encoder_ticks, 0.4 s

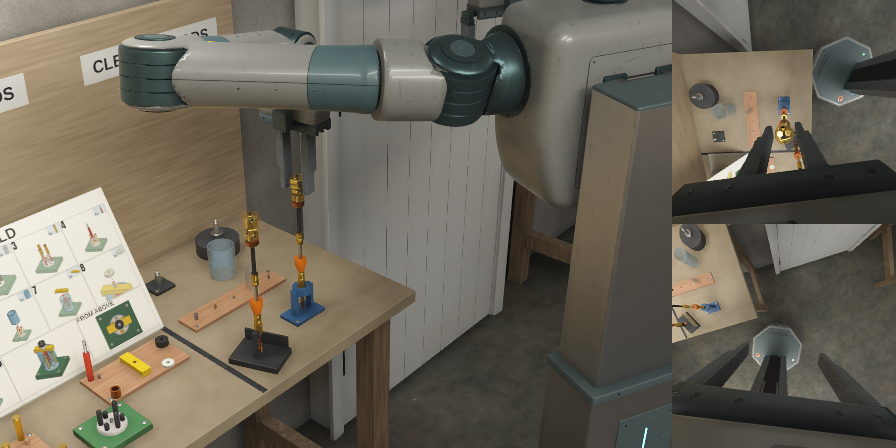R joints 102 18 -76 132 -70 95 -64, 362 -28 456, 0 0 -100, 0 -100 0, 128. L joints 110 75 -119 137 87 -80 2, 398 374 294, 0 0 -100, -86 -51 0, 40. Torso joints 866. Base. Camera -1003 885 1032, 81 -34 -48, -40 -92 -2
3207,2255,1182,3549,1253,3132,1320,128,3302,2903,697,3608,3033,1139,2070,40,866,0,0,2048

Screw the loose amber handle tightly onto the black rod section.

3205,2255,1181,3550,1251,3131,1321,128,3288,2904,709,3610,3029,1137,2779,40,867,0,0,2048
